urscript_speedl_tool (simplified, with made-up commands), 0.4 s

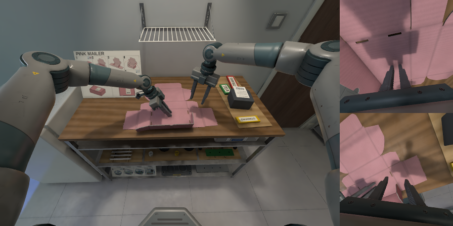R 155 489 559, -12 99 -4, 84 8 -54, 58. L -3 587 540, 51 86 0, 0 0 100, 16. Base. Head 0 47. Camera 606, 0 73 68, 100 0 0

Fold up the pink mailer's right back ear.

right: speedl(in_tool([0.134, -0.019, 0.137, -0.10, 0.07, -1.07]), a=5)
right: rq_move(139)
left: speedl(in_tool([0.000, 0.000, 0.000, 0.00, 0.00, 0.00]), a=5)
left: rq_move(224)
set_base([0.000, 0.000, 0.000])
set_head([0.00, 0.00])
